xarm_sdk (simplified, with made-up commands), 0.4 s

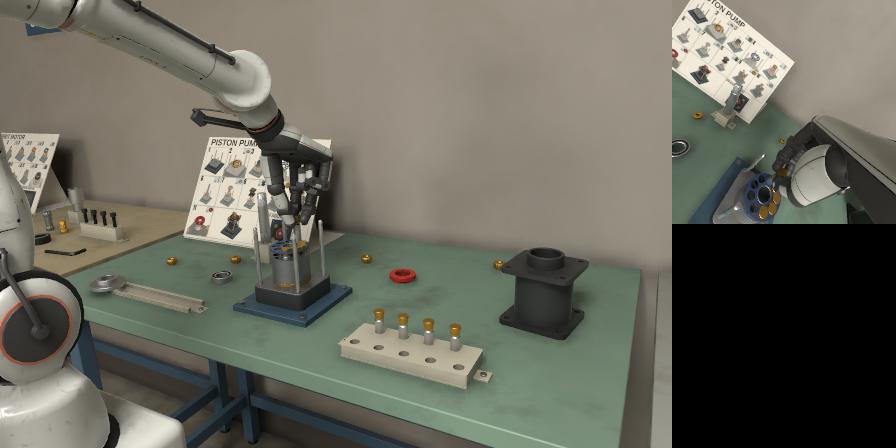R 586 -17 169, 4 0 -100, 100 -2 4, 4, tips 21 54 176, 33 78 178, 9 80 178, -15 61 79, -31 60 72. Base. Camera -209 -585 432, 82 49 -28, 50 -86 -5
arm.set_servo_cartesian([586.3, -16.7, 169.3, 177.9, 0.1, 88.8])
arm.set_gripper_position(22)
arm.move_thumb(21.4, 54.0, 176.2)
arm.move_index(33.4, 78.2, 177.6)
arm.move_middle(8.5, 79.5, 177.7)
arm.move_ring(-14.6, 60.6, 79.2)
arm.move_little(-31.2, 59.6, 71.9)
base.move(0.0, 0.0, 0.0)

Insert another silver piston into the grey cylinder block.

arm.set_servo_cartesian([585.6, -17.4, 151.4, 177.9, 0.1, 88.8])
arm.set_gripper_position(0)
arm.move_thumb(21.6, 64.4, 173.1)
arm.move_index(32.1, 73.1, 175.9)
arm.move_middle(8.9, 73.3, 174.9)
arm.move_ring(-14.2, 60.3, 79.5)
arm.move_little(-30.5, 59.6, 71.9)
base.move(0.1, -0.1, 0.0)
